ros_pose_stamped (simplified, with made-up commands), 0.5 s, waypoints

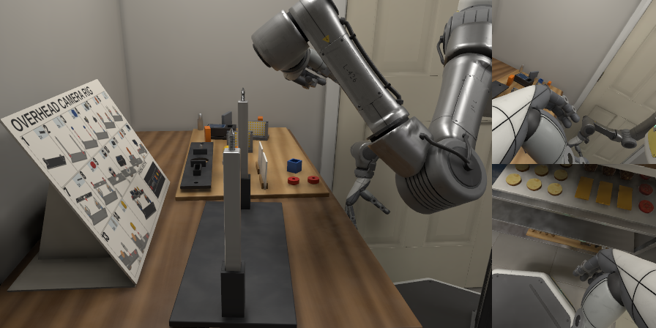R 300 -20 556, -62 1 -78, 73 36 -58, 104, tips 9 -10 133, 25 112 135, 7 113 135, -11 113 131. L 319 391 1072, -50 -73 -46, -83 55 2, 54, tips 13 -16 134, 26 -86 135, 7 -86 135, -11 -44 71. Base. Camera 7 1220 1177, 51 -79 -33, -84 -54 0
right_pose: {position: {x: 0.2996, y: -0.0201, z: 0.5557}, orientation: {x: -0.535, y: -0.778, z: 0.182, w: 0.275}}
right_gripper: {position: 0.1037}
right_thumb: {thumb_x: 0.0088, thumb_y: -0.0100, thumb_z: 0.1331}
right_index: {index_x: 0.0249, index_y: 0.1123, index_z: 0.1349}
right_middle: {middle_x: 0.0065, middle_y: 0.1127, middle_z: 0.1353}
right_ring: {ring_x: -0.0114, ring_y: 0.1131, ring_z: 0.1313}
left_pose: {position: {x: 0.3194, y: 0.3909, z: 1.0722}, orientation: {x: 0.408, y: -0.749, z: 0.237, w: 0.465}}
left_gripper: {position: 0.0542}
left_thumb: {thumb_x: 0.0128, thumb_y: -0.0156, thumb_z: 0.1340}
left_index: {index_x: 0.0261, index_y: -0.0858, index_z: 0.1351}
left_middle: {middle_x: 0.0069, middle_y: -0.0863, middle_z: 0.1350}
left_ring: {ring_x: -0.0110, ring_y: -0.0436, ring_z: 0.0709}
base: {forward: 0.0000, left: 0.0000, turn_left: 0.000}

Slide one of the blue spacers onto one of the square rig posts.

right_pose: {position: {x: 0.2996, y: -0.0202, z: 0.5557}, orientation: {x: -0.535, y: -0.778, z: 0.182, w: 0.276}}
right_thumb: {thumb_x: 0.0088, thumb_y: -0.0099, thumb_z: 0.1331}
right_index: {index_x: 0.0249, index_y: 0.1122, index_z: 0.1349}
right_ring: {ring_x: -0.0114, ring_y: 0.1130, ring_z: 0.1314}
left_pose: {position: {x: 0.3706, y: 0.3526, z: 1.0078}, orientation: {x: 0.223, y: -0.891, z: 0.089, w: 0.385}}
left_gripper: {position: 0.0545}
left_thumb: {thumb_x: 0.0127, thumb_y: -0.0157, thumb_z: 0.1340}
left_middle: {middle_x: 0.0074, middle_y: -0.0862, middle_z: 0.1349}
left_ring: {ring_x: -0.0110, ring_y: -0.0435, ring_z: 0.0701}
base: {forward: -0.0001, left: 0.0000, turn_left: 0.000}
